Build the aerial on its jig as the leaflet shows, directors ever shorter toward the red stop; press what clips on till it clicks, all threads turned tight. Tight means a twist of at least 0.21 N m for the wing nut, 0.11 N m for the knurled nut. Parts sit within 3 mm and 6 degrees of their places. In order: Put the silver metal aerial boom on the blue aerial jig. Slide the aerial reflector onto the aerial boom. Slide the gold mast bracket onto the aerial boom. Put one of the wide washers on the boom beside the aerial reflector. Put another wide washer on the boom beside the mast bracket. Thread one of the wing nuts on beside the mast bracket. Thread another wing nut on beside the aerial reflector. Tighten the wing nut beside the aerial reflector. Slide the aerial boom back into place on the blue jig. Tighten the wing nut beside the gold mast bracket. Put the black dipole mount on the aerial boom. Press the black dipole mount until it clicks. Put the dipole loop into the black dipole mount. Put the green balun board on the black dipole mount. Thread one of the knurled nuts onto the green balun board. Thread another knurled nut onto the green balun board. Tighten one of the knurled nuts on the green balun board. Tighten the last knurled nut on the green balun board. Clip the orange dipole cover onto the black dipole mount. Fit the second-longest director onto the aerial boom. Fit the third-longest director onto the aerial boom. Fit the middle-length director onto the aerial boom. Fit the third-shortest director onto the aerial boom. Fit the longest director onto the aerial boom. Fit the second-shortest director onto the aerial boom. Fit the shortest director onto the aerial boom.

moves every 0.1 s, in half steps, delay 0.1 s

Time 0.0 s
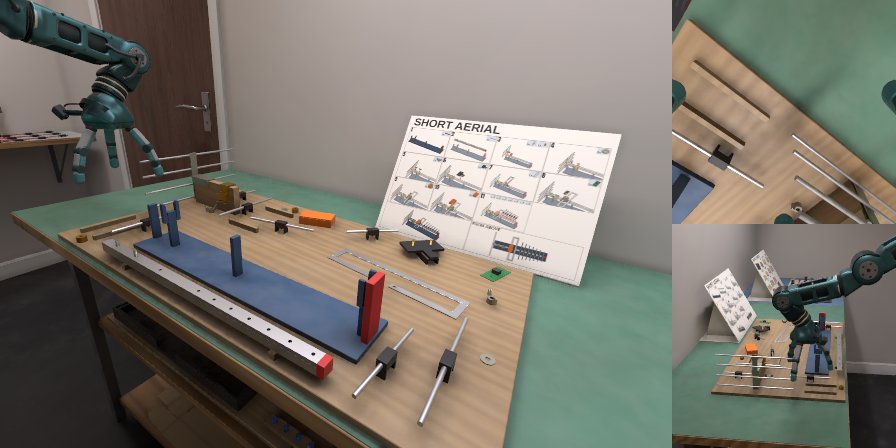C522 R379549433500600500538500592148t500416653i573542653m427542653e354466396

hold
R500494500e500496500
R500484500e500484500
R500476500e500476500
R500480500e500478500
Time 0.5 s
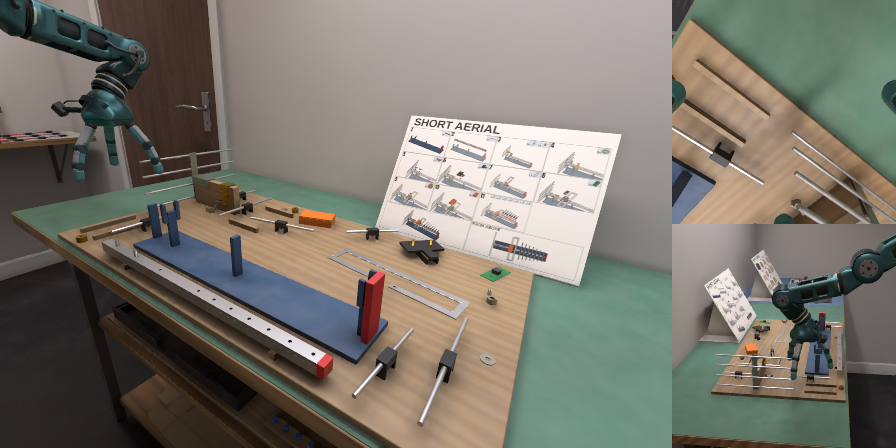C522 R379546433500600500538500593148t500416653i573542653m427542653e354463396

Re500490500
R500498500
hold
hold
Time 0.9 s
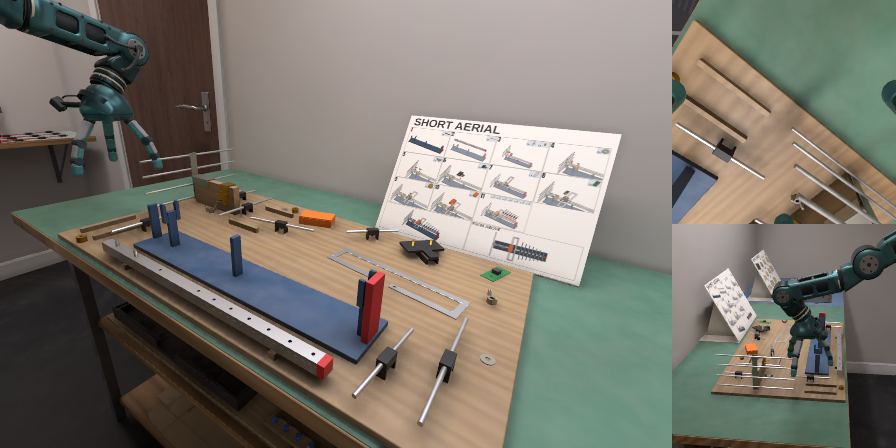C522 R379545433500600500538500592148t500416653i573542653m427542653e354462396

hold
R507480515502500499500
R512462530503500498500
R511464529e521422541
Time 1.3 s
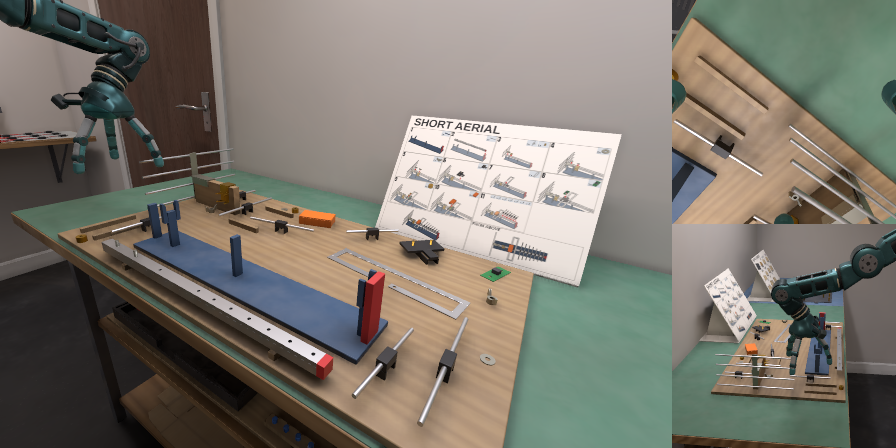C522 R380542435501600501538499592148t500416653i573542653m427542653e355461397

R505482511e519428535
Re511462517
hold
hold
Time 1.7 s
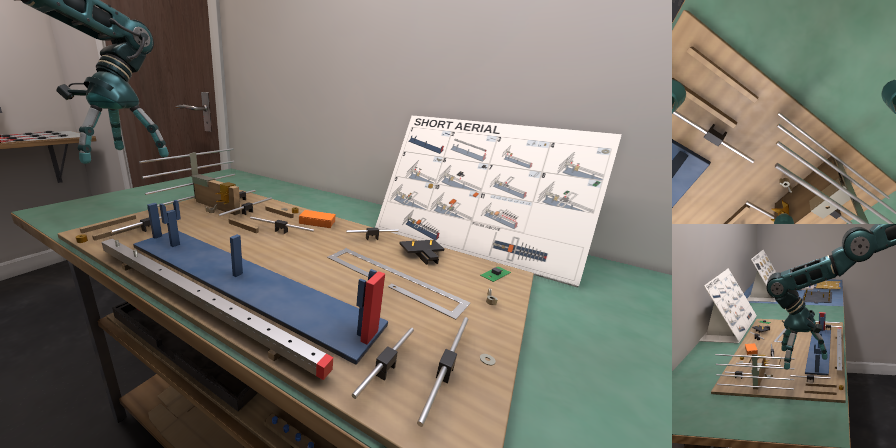C522 R381539438501600501538498592148t500416653i573542653m427542653e358449403

hold
hold
B505500493
B517500477
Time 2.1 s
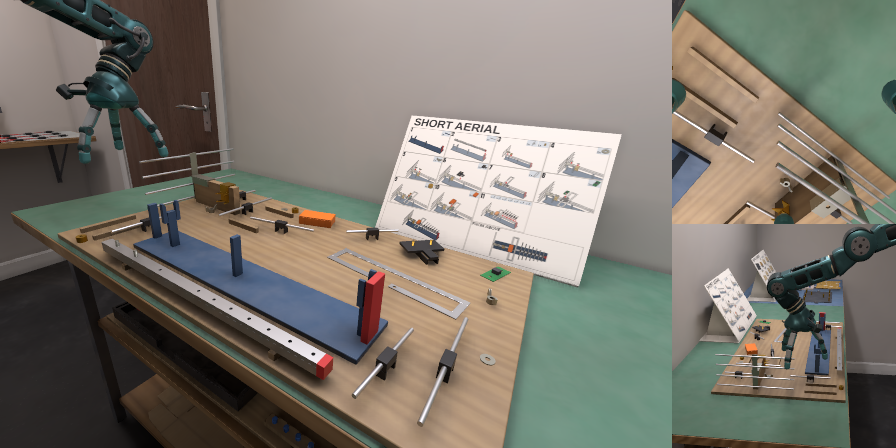C522 R381538437501600501538498592148t500416653i573542653m427542653e358449403

B530499458
R506504506 B539498446
B540498445
R507504503 B533499455
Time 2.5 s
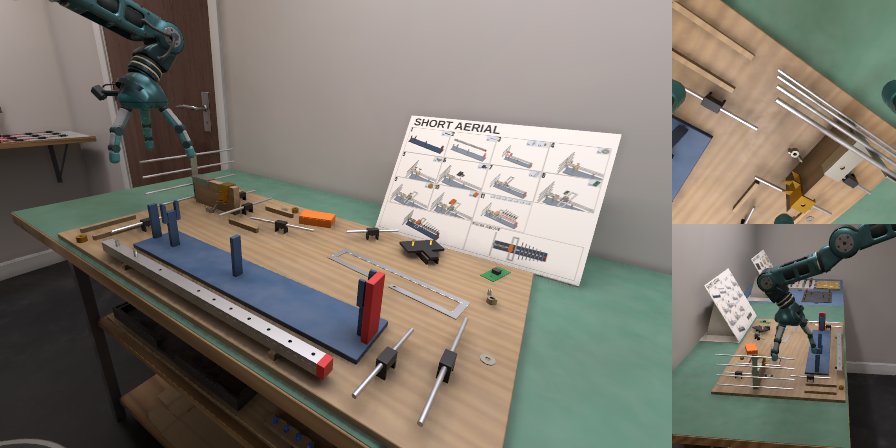C522 R404539440501600501551498586148t500416653i573542653m427542653e376448409

B520499473
R492492491
R487490491
hold
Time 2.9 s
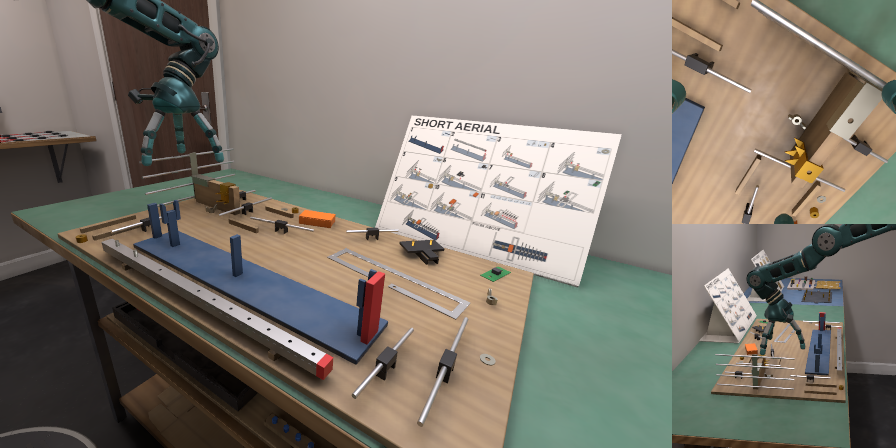C522 R412538440501600501555498584148t500416653i573542653m427542653e383448410

hold
hold
hold
hold
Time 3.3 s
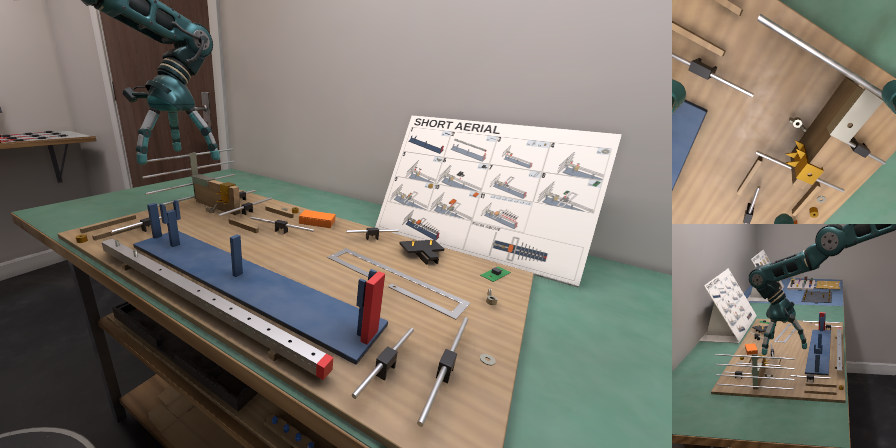C522 R411539440501600501555499584148t500416653i573542653m427542653e382448410

hold
R495496496500500500500
hold
hold
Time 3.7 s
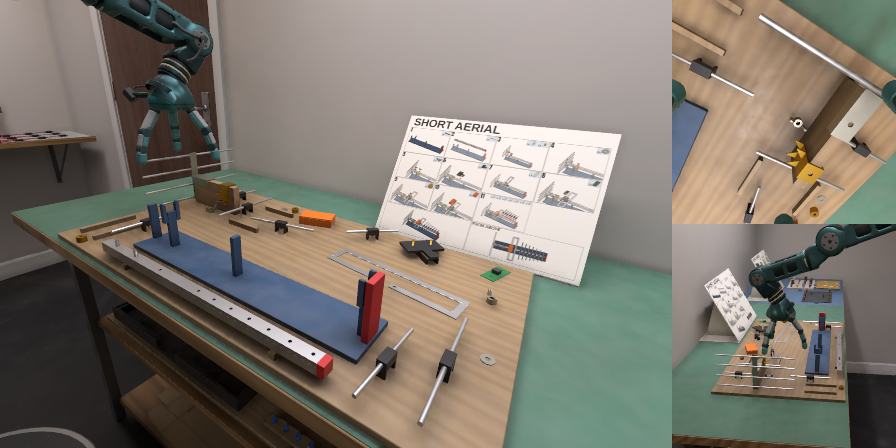C522 R411538439501600501555498584148t500416653i573542653m427542653e382449410

hold
hold
hold
hold
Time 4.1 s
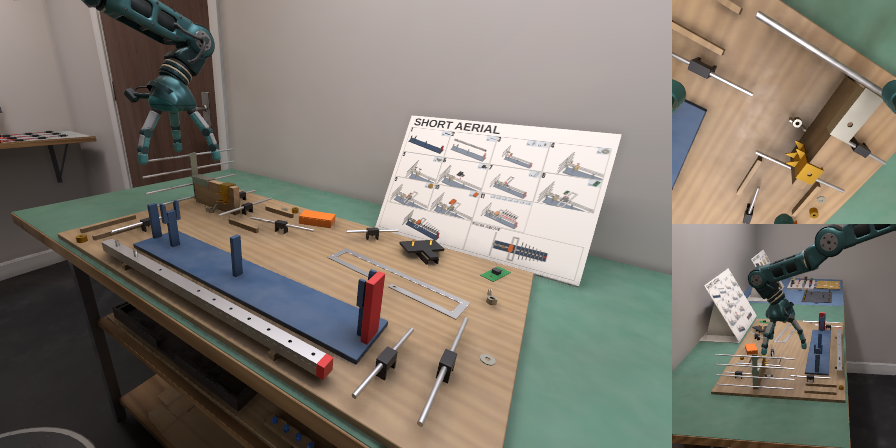C522 R411539440501600501555499584148t500416653i573542653m427542653e382449410

hold
hold
hold
hold
